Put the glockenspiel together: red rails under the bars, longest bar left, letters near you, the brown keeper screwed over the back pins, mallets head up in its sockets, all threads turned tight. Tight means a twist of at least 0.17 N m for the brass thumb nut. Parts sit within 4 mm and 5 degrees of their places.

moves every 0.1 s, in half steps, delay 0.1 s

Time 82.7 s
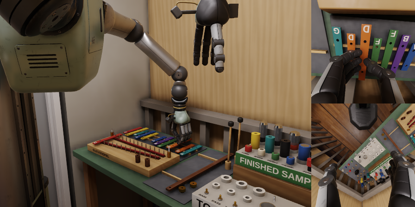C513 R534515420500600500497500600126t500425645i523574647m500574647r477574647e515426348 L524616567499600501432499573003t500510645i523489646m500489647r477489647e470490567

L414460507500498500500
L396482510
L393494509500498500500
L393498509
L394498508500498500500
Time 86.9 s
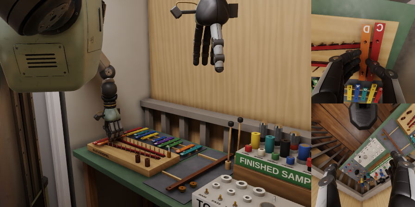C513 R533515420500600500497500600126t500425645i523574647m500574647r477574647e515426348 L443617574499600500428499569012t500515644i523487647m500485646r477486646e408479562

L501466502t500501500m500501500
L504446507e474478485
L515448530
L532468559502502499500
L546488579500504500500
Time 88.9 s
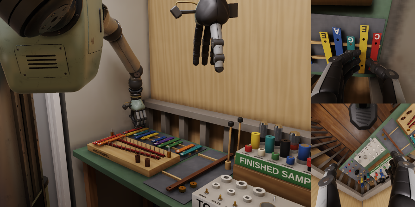C513 R533515420500600500497500600126t500425645i523574647m500574647r477574647e514426348 L470618624499600501432499573012t500516645i523486647m500486646r477486647e451491570

hold
hold
hold
hold
hold
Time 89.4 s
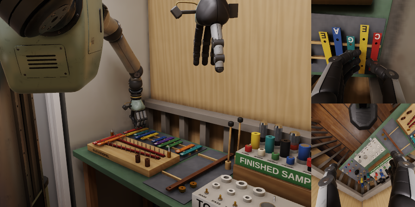C513 R533515420500600500497500600126t500425645i523574647m500574647r477574647e515426348 L470618624499600501432499573012t500516645i523486647m500486646r477486647e451491570

hold
L499496498
hold
L499496498
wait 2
L498508494
L498520491500498500500
L496522493
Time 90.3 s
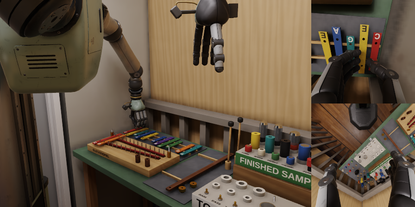C513 R533515420500600500497500600126t500425645i523574647m500574647r477574647e514426348 L470619624499600501432499573012t500516645i523486647m500486646r477486647e452492570

L498516494
L497510497
L496504498
hold
hold
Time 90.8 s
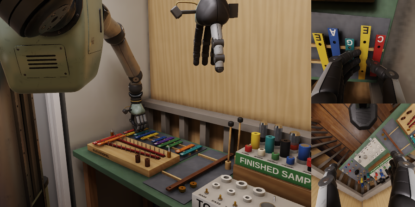C513 R533515420500600500497500600126t500425645i523574647m500574647r477574647e514426348 L470623624499600501431499573012t500516645i523486647m500486646r477486647e454495570

hold
Lt500497500i500504500m500503500r500503500
Lt500496500i500505500m500504500r500505500
Lt500496500i500505500m500504500
Lt500496500i500506500m500504500r500505500
Lt500496500i500506500m500504500r500505500
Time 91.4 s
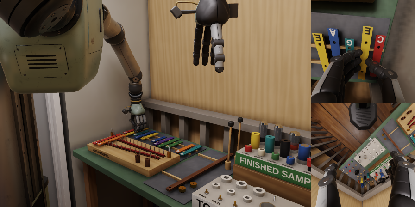C513 R533515420500600500497500600126t500425645i523574647m500574647r477574647e514426348 L470623623499600501431499573006t500513645i523490647m500489646r477489647e454495570

Lt500501500m500504500r500505500
Lm500505500r500500499
Lt500496498i500503498m500501499r500502498
Lt500491497i500504498m500502499r500503498
Lt500488495i500505497m500503497r500505498
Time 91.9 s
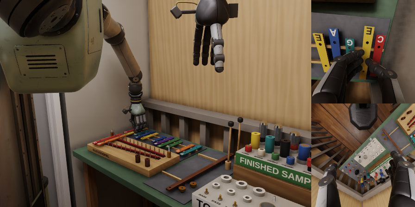C513 R533515420500600500497500600126t500425645i523574647m500574647r477574647e515426348 L470623623499600501431499573003t500514645i523494647m500493647r477493646e454495570

Lm500503498
hold
hold
L500486497
L500472497
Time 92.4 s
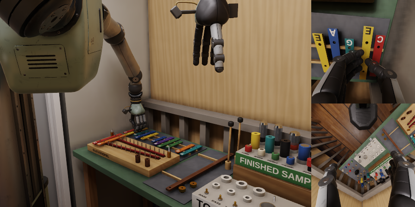C513 R533515420500600500497500600126t500425645i523574647m500574647r477574647e515426348 L470623623499600501431498573003t500513645i523493647m500493646r477493646e454495570

L498446501
L496426495t500494498r500501500
L487420475e432450503
L477432448500498500500e419448497
L469460426m500504499
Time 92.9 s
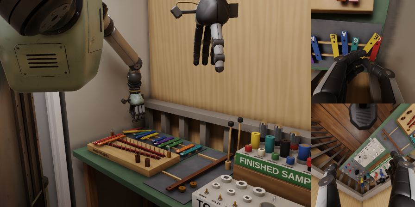C513 R533515420500600500497500600126t500425645i523574647m500574647r477574647e515426348 L469607620499600501431499573000t500507643i523499644m500493646r477497645e442485571

L464486410500498500500i500501500r500501500
L463496406t500495498
L463498406497498500500t500501500i500498501m500501500r500498501
L463498406497496500500t500501501i500497502
L461498404e452484483
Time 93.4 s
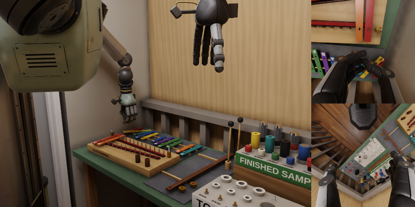C513 R533515420500600500497500600126t500425645i523574647m500574647r477574647e515426348 L459604596499600501430499571000t500507643i523498645m500492646r477497645e422475568

L461498404500498500500i500499501e457486484
L464502408500498500500t500496498i500502499m500503499r500501500e467488486
L464512418t500493496i500504498m500505498r500503499e479494491
L478516443499498498500t500493497e492502496
L489510475t500498499i500501500m500503499r500501500
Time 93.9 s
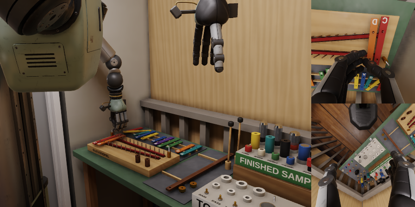C513 R533515420500600500497500600126t500425645i523574647m500574647r477574647e515426348 L450606572499600501428498570000t500506643i523499645m500493646r477497645e412471564

Lt500501501i500498501m500502500r500498501
L497498500
hold
hold
L502498506500502500500t500501500i500498501m500501500r500498501
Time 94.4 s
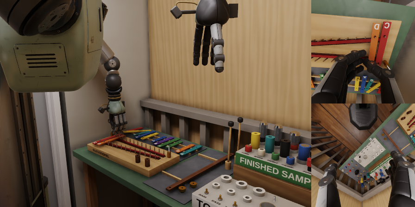C513 R533515420500600500497500600126t500425645i523574647m500574647r477574647e515426348 L449607570499600501428499569000t500508644i523498645m500493647r477496646e411471563

L508500519500506500500t500504500i500493501m500497500r500494501
L518502543498512501500t500507501i500489501m500494500r500491501
L527504566497520503500t500507501i500490501m500494500r500491501
L536504582498524504500r500494500
L541504591500526503500
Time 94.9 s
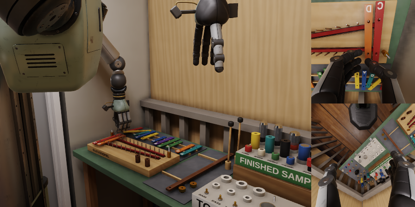C513 R533515420500600500497500600126t500425645i523574647m500574647r477574647e515426348 L454608582498600499436499577009t500514645i523488647m500487647r477488647e417472566

L540506594498528504500
L539506593498528504500
L540504594500528506500
L540506597501528504500
L536512590501526504500
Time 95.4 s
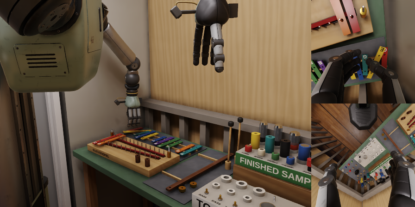C513 R533515420500600500497500600126t500425645i523574647m500574647r477574647e515426348 L466610609493600498459499591012t500516645i523486647m500486647r477486647e436480570

L532520578501524504500
L521524553501516502500
L508522522
L497514505503502500500
L494506500
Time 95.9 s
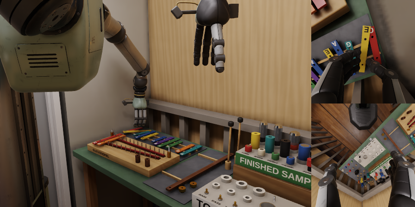C513 R534515420500600500497500600126t500425645i523574647m500574647r477574647e515426348 L472616624491600498473499596012t500516645i523486647m500486647r477486647e455493570

L497502497
hold
hold
hold
hold
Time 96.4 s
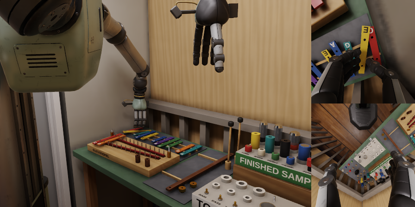C513 R533515420500600500497500600126t500425645i523574647m500574647r477574647e515426348 L472617624491600499473498596012t500516645i523486647m500486647r477486647e456494569

hold
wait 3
L497498497
hold
hold
L496504495
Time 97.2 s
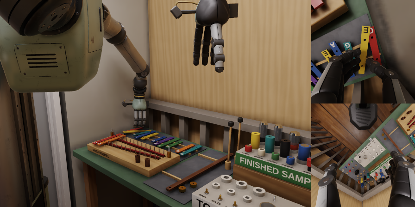C513 R533515420500600500497500600126t500425645i523574647m500574647r477574647e515426348 L472617624491600499473498596012t500516645i523486647m500486647r477486647e455494569

L496510495499502498500
L493518495500504497500
L493524495
L495520497
L497512497
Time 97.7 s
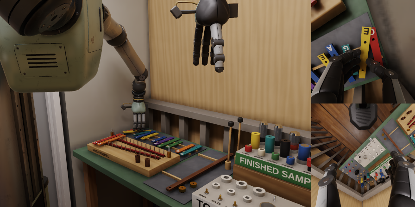C513 R533515420500600500497500600126t500425645i523574647m500574647r477574647e515426348 L471622623492600499475499597012t500516645i523486647m500486647r477486647e456497569

hold
L497500497
hold
hold
hold
Lt500496500i500505500m500504500r500504500
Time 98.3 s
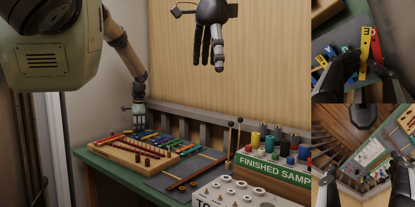C513 R533515420500600500497500600126t500425645i523574647m500574647r477574647e515426348 L471623623492600500475498597012t500516645i523486647m500486647r477486647e457498568

Lt500494500i500506500m500506500r500505500
Li500501500m500501500r500505500
Lt500494499i500500499r500500499
Lt500494500r500498500
Lt500498499i500503499m500502499r500502499
Lt500495498i500505499m500505499r500505499
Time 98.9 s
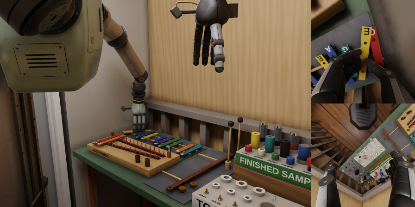C513 R533515420500600500497500600126t500425645i523574647m500574647r477574647e515426348 L471623623492600500475498597005t500510645i523488647m500487647r477488647e457498568

Lt500495497i500506499
Lt500494497m500505499r500505499
Lt500493497i500503499m500506498r500505499
Lt500492496i500502499r500505498
Lt500491496i500502499r500506498
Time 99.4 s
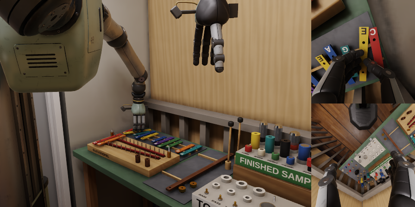C513 R533515420500600500497500600126t500425645i523574647m500574647r477574647e515426348 L471623623492600500475498597003t500510645i523493646m500489647r477490647e457498569

hold
L499492498
L499482498
L500460500
L500434500
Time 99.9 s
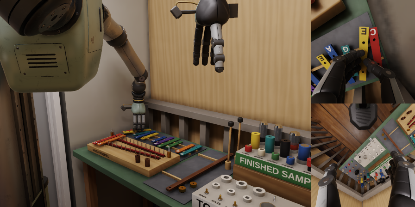C513 R533515420500600500497500600126t500425645i523574647m500574647r477574647e515426348 L471622623492600499475499597003t500510645i523495645m500488647r477489647e456497569

L491422484502496499500
L479428460502490499500
L470448436500482497500e418450499
L464474418500476497500e417464494
L459492409500474497500
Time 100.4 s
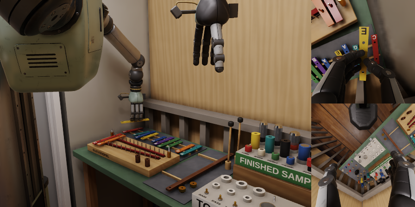C513 R533515420500600500497500600126t500425645i523574647m500574647r477574647e515426348 L468605616493600500468498595003t500510645i523495645m500488647r477489647e439482571

L458498407499474496500
L460498406499472496500
L460498406500472497500
L460496406500474497500e441486479
L458496404500474497500e438488476
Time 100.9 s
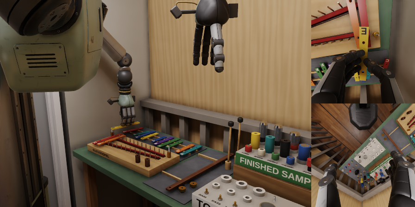C513 R533515420500600500497500600126t500425645i523574647m500574647r477574647e515426348 L457605591496600500445498583003t500510645i523495645m500488647r477489647e419474567

L462504414500474497500
L465518425500478497500
L476524447500486497500
L489522475499492498500
L498516494
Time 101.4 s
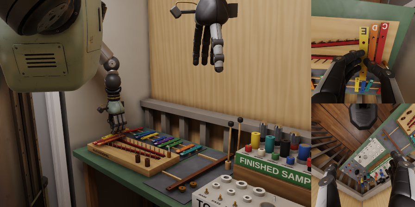C513 R533515420500600500497500600126t500425645i523574647m500574647r477574647e515426348 L448608569499600501429499570003t500510645i523495645m500488647r477489647e409473563

L499510498
L497504497
hold
hold
hold
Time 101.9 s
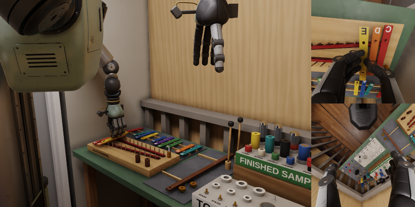C513 R533515420500600500497500600126t500425645i523574647m500574647r477574647e515426348 L448611569499600500428499569003t500510645i523495645m500488647r477489647e411474563

hold
hold
hold
L499498498
L499498498
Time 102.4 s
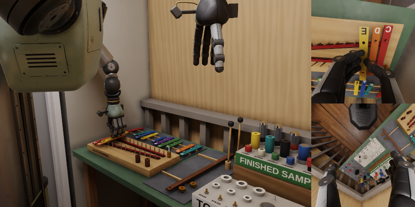C513 R533515420500600500497500600126t500425645i523574647m500574647r477574647e515426348 L448611569499600500428499569003t500510645i523495645m500488647r477489647e411474563

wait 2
L497504500500506500500
L496512501500510500500
L497516500500508500500
L499518498
L499516498e505514503
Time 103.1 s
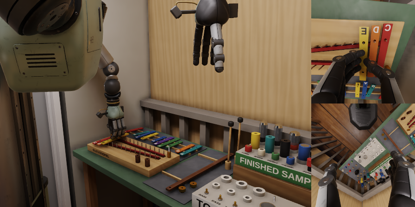C513 R533515420500600500497500600126t500425645i523574647m500574647r477574647e515426348 L448613569499600500431499573003t500510645i523495645m500488647r477489647e413475564

L499512498e508512504
L497506497e508506504
L497504497
hold
hold
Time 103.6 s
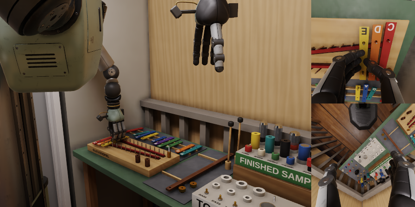C513 R533515420500600500497500600126t500425645i523574647m500574647r477574647e515426348 L448616569499600500431499573003t500510645i523495645m500489647r477489647e415477565

hold
Lt500492496
Lt500495497i500498500m500504498r500503498
Lt500501499i500494501m500500499r500499499
Lt500506500i500491502m500497500r500496500
Lm500497500
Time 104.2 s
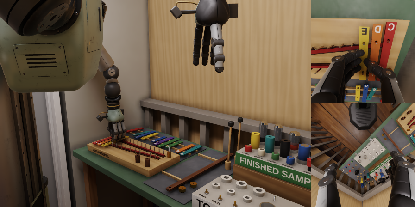C513 R533515420500600500497500600126t500425645i523574647m500574647r477574647e515426348 L448617569499600500432500573004t500510644i523493645m500488646r477489646e415477565

Lt500507501i500492502m500497500
L499498498t500504500i500492502
L499486498i500491502
L503474497t500502501i500492502
L530472501i500499500
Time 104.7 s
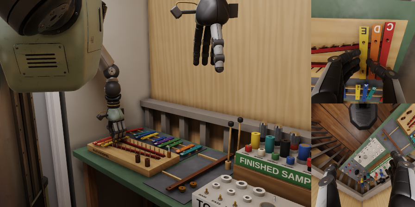C513 R533515420500600500497500600126t500425645i523574647m500574647r477574647e515426348 L448615569499600499432499573013t500516644i523484647m500485646r477486647e414477565

L560476507t500499500i500502500m500501500
L586486509t500499500i500503500
L603494513e563530522
L609498515503498500500
L605498513
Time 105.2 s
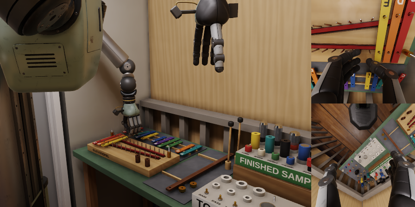C513 R534515420500600500497500600126t500425645i523574647m500574647r477574647e515426348 L469611572499600500431499573012t500516645i523485647m500486646r477486647e422479568

L606498510
L604498512
L605498513
L601500511500498500500
L594512509
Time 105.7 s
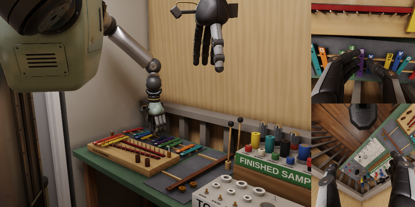C513 R533515420500600500497500600126t500425645i523574647m500574647r477574647e515426348 L498611577499600501431499572012t500516645i523485647m500486646r477486647e445485571

L577526508
L542528504
L513522500
L499512498
L496506498
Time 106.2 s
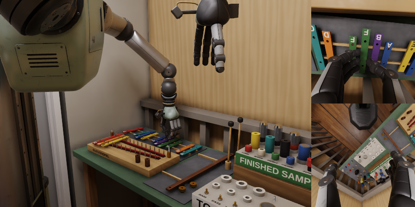C513 R534515420500600500497500600126t500425645i523574647m500574647r477574647e515426348 L513618578498600501430499572012t500516645i523485647m500486646r477486647e463491569

hold
hold
hold
hold
hold
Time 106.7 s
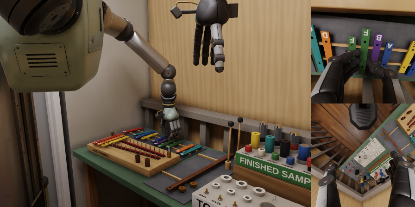C513 R533515420500600500497500600126t500425645i523574647m500574647r477574647e515426348 L512619579499600501430498572012t500516645i523485647m500486646r477486647e464491568

hold
L499510498502502499500
L500520500502504499500
L500522500
L499518498e519508495
L499510498e517502496
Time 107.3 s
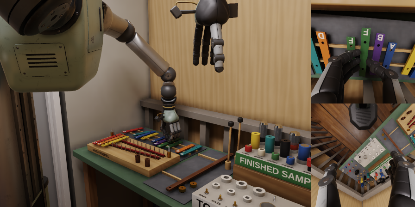C513 R533515420500600500497500600126t500425645i523574647m500574647r477574647e515426348 L513622579499600501431498573012t500516645i523485647m500486646r477486647e466493568

L499502498
hold
hold
hold
hold
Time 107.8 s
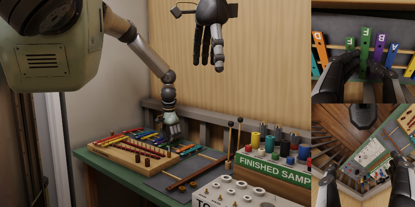C513 R533515420500600500497500600126t500425645i523574647m500574647r477574647e515426348 L513624579499600501431498573012t500516645i523485647m500486646r477486647e467493567

Lt500496500i500504500m500503500r500503500
Lt500495500i500506500m500504500r500505500
Lt500495500m500505500
Lt500494500i500501499m500499500r500505500
Lt500494500r500505500
Lt500495500r500501500
Lt500498499i500502500m500502500r500502499
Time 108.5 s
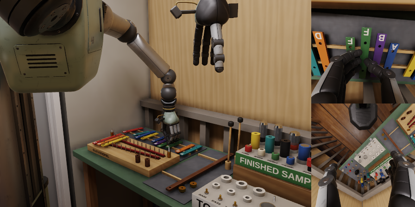C513 R533515420500600500497500600126t500425645i523574647m500574647r477574647e515426348 L513624579499600501431498573005t500511645i523489647m500488647r477490647e467493567

Lt500494497i500505499m500505499r500504498
Lt500491495i500506498m500507498r500507497
Li500506498
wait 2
L499490498
L497474500
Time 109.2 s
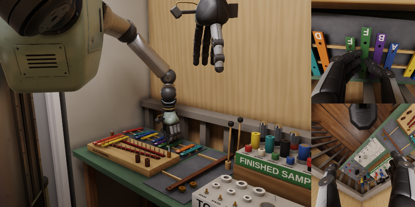C513 R533515420500600500497500600126t500425645i523574647m500574647r477574647e515426348 L513624579499600501431498573003t500510645i523490647m500490646r477490647e467493567

L497450500
L490432498
L463434490
L433450483
L415474480500498500500
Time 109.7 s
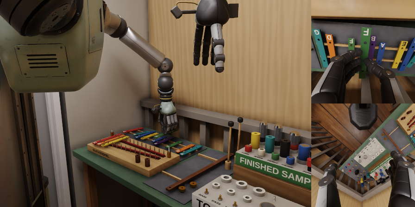C513 R533515420500600500497500600126t500425645i523574647m500574647r477574647e515426348 L505609577499600501431498573003t500510645i523490647m500490646r477490647e451486571

L408490478
L403498478498498501500
L405498478498498501500
L405498478500496500500e426484487
L404498476e420484486
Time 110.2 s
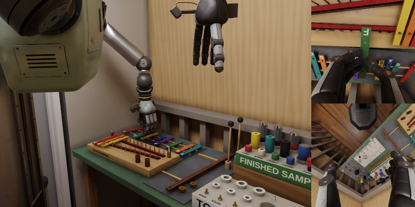C513 R533515420500600500497500600126t500425645i523574647m500574647r477574647e515426348 L482608572499600501430499571003t500510645i523490647m500490646r477490647e434483570

L401498476499498498500e424482481
L403498475497498500500e429478478
L414500479498498501500
L429502484500498500500
L454508489
